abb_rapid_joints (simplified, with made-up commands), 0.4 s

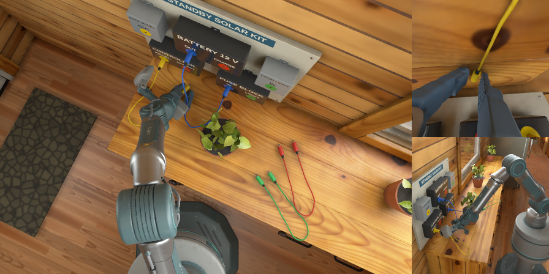R joints -69 37 108 -93 21 141, 345 592 21, 52 39 -76, -34 91 24, 24. Torso joints 35. Base. Camera 254 255 1154, 7 13 -99, 87 -49 0
MoveAbsJ [-69.5,37.4,107.6,-93.0,20.5,140.6], v10, fine, tool0;
g_MoveTo 24.2;
Set_torso [35.1];
Set_base [0.0,0.0,0.0];

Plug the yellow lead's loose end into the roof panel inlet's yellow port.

MoveAbsJ [-69.3,37.8,107.4,-93.9,20.3,141.5], v10, fine, tool0;
